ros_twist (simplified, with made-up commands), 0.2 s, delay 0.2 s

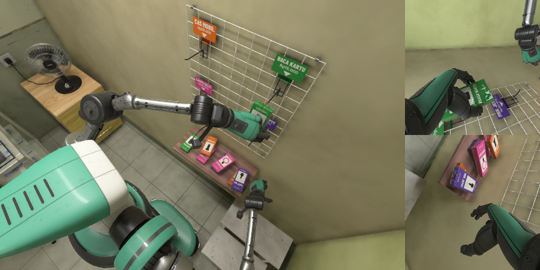R 515 -398 148, 50 -55 -67, 47 82 -32, 77, tips 15 1 124, 23 93 126, 6 93 126, -10 40 66, -21 39 59. L 488 -228 581, 75 2 -66, -4 100 -1, 59, tips 15 -11 124, 24 -85 126, 6 -84 126, -10 -43 56, -22 -42 51. Base. Camera 101 -342 1131, 40 34 -85, 66 -75 1

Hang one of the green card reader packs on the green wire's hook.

right_twist: {linear: {x: -0.029, y: 0.167, z: -0.079}, angular: {x: 0.54, y: 0.51, z: 0.89}}
right_gripper: {position: 0.076}
right_thumb: {thumb_x: 0.000, thumb_y: 0.000, thumb_z: 0.000}
right_index: {index_x: 0.000, index_y: 0.000, index_z: 0.000}
right_middle: {middle_x: 0.000, middle_y: 0.000, middle_z: 0.000}
right_ring: {ring_x: 0.000, ring_y: 0.000, ring_z: 0.000}
right_little: {little_x: 0.000, little_y: 0.000, little_z: 0.000}
left_twist: {linear: {x: 0.000, y: 0.000, z: 0.000}, angular: {x: 0.00, y: 0.00, z: 0.00}}
left_gripper: {position: 0.044}
left_thumb: {thumb_x: 0.000, thumb_y: 0.000, thumb_z: 0.000}
left_index: {index_x: 0.000, index_y: 0.000, index_z: 0.000}
left_middle: {middle_x: 0.000, middle_y: 0.000, middle_z: 0.000}
left_ring: {ring_x: 0.000, ring_y: 0.000, ring_z: 0.000}
left_little: {little_x: 0.000, little_y: 0.000, little_z: 0.000}
cmd_vel: {linear: {x: 0.000, y: 0.000}, angular: {z: 0.00}}
